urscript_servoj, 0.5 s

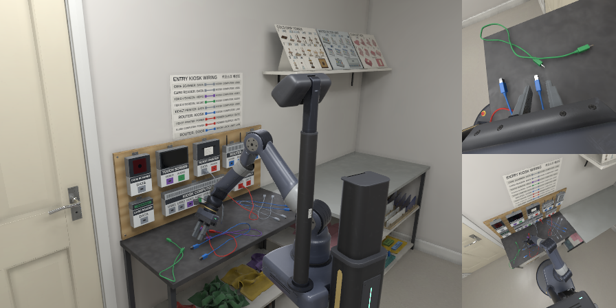R joints -26 49 88 51 47 -115, 448 330 52, -13 57 -81, 97 23 1, 31. Torso joints 442. Base. Camera -828 842 820, 85 -46 -27, -48 -88 0
servoj([-0.4525, 0.8507, 1.5382, 0.8929, 0.8151, -2.0022])
rq_move(184)
set_torso([0.442])
set_base([0.000, 0.000, 0.0000])

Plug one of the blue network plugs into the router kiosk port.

servoj([-0.4282, 0.9543, 1.5725, 1.1772, 0.8226, -2.2804])
rq_move(191)
set_base([0.000, 0.000, 0.0002])
